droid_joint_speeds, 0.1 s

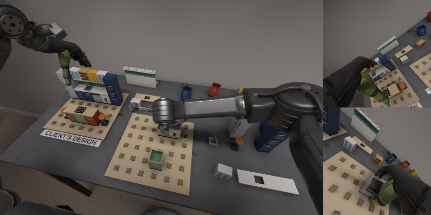R joints 89 4 -105 98 -130 81 -77, 461 82 87, 0 0 -100, 100 0 0, 65, tips 15 7 125, 24 87 126, 6 87 126, -10 41 61, -22 39 56. L joints 54 69 -20 108 70 -96 25, 462 398 295, -1 0 -100, -100 -1 1, 96, tips 15 12 123, 21 -106 124, 4 -106 125, -13 -107 122, -28 -104 102. Torso joints 460. Base. Head 12 47. Camera 102 20 578, 66 14 -73, 21 -98 0

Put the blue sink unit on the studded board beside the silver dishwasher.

[0.25, 0.20, 0.18, 0.01, 0.27, -0.02, -0.30, 0.22, 0.000, 0.000, 0.000, 0.000, 0.000, 0.000, 0.000, 0.000, 0.000, 0.000, 0.000, 0.000, 0.000, 0.000, 0.000, 0.01, -0.01, -0.01, 0.00, -0.01, -0.01, 0.00, 0.00, 0.000, 0.000, 0.000, 0.000, 0.000, 0.000, 0.000, 0.000, 0.000, 0.000, 0.000, 0.000, 0.000, 0.000, 0.000, 0.000, 0.000, 0.000, 0.00, 0.00, 0.00]
